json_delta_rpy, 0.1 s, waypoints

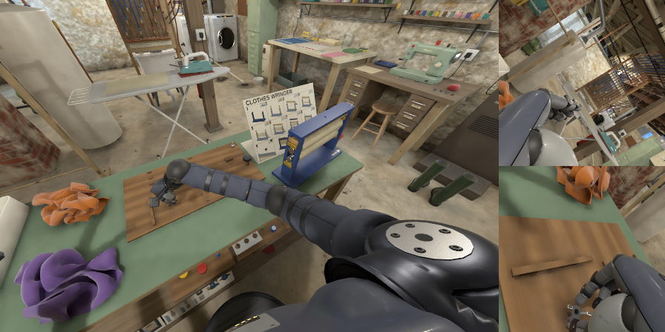R 572 92 26, 0 0 -100, 69 72 0, 7, tips 15 31 124, 16 63 126, 6 43 74, -10 40 66, -21 39 59. L 414 341 290, 67 -72 17, -73 -68 -3, 96, tips 15 12 123, 21 -106 124, 4 -106 125, -13 -107 122, -28 -104 102. Base. Head -26 46. Camera 123 -35 583, 63 -30 -72, -43 -90 0

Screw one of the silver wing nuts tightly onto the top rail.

{"right": {"position": {"x": 0.2, "y": -0.1, "z": -5.6}, "rotation": {"roll": 0.0, "pitch": -0.1, "yaw": 0.0}, "grip": 0.06, "thumb": {"thumb_x": 0.0, "thumb_y": 2.3, "thumb_z": -0.9}, "index": {"index_x": 0.1, "index_y": -4.6, "index_z": -1.1}, "middle": {"middle_x": -0.1, "middle_y": 0.5, "middle_z": -0.7}, "ring": {"ring_x": -0.1, "ring_y": 0.1, "ring_z": -0.6}, "little": {"little_x": 0.0, "little_y": 0.9, "little_z": -1.2}}, "left": {"position": {"x": -0.7, "y": -1.1, "z": -0.1}}, "base": {"forward": 0.0, "left": 0.0, "turn_left": -0.1}, "head": {"pan": 0.4, "tilt": 0.0}}
